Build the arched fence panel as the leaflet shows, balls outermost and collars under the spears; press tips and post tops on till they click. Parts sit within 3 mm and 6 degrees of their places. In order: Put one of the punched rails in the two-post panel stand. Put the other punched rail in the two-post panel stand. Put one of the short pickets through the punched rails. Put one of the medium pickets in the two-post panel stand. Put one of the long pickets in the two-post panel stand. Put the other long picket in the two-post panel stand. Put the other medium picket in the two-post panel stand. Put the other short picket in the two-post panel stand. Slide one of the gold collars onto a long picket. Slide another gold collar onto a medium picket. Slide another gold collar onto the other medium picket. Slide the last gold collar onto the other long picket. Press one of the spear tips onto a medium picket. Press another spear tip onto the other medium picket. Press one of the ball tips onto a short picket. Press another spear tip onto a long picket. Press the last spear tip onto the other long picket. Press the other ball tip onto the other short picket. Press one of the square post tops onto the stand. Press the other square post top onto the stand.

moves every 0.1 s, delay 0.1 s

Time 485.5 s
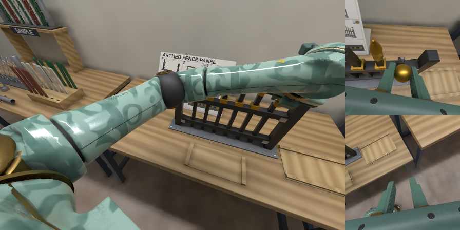C544 R641539230529586542583500444028e615536151 L589564344539570559583502444029e500545327 E535544

L499500500
L501500502
L509501514
L517501525
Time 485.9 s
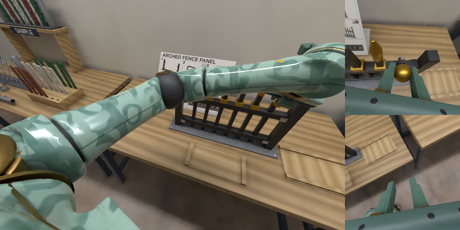C544 R641539230529586542583500444028e615536151 L589565345539571559582501443029e500545327 E535544

L516502525
L511502517
L505502508
L501503502
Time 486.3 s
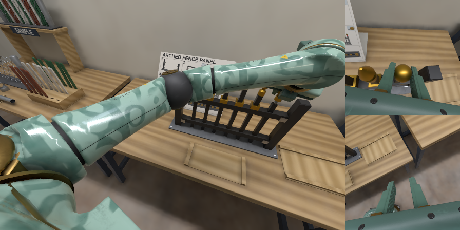C544 R641539230529586542583500444028e615536151 L595566353539571559583502444029e503544324 E535544

L499506500
L499508500
hold
hold
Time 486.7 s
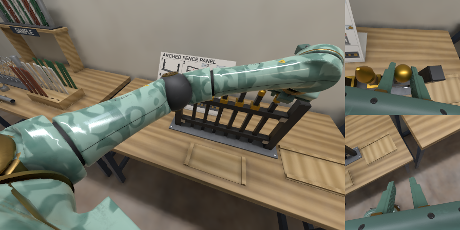C544 R641539230529586542583500444028e615536151 L595568354540570559582501443029e503545324 E535544

hold
L500506500
L500510500
L500512501
L499514501
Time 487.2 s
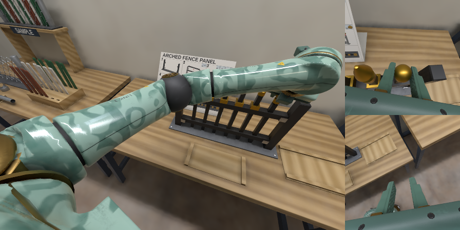C544 R641539230529586542583500444028e616536151 L596569354540570559582501443029e503546324 E535544

L500514501
L500510501
L500506502
L500502502
